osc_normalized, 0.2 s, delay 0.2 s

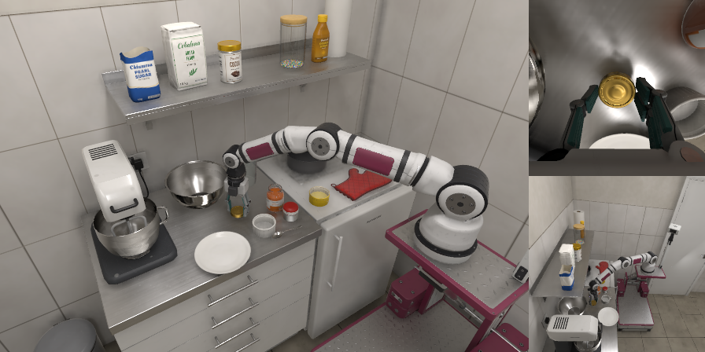R 528 -610 912, 0 -1 -100, -67 75 -1, 59. Camera 981 349 1810, -42 -70 -57, -85 52 -1

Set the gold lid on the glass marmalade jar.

[-0.049, 0.028, 0.256, -0.006, -0.003, 0.041, 0.17]
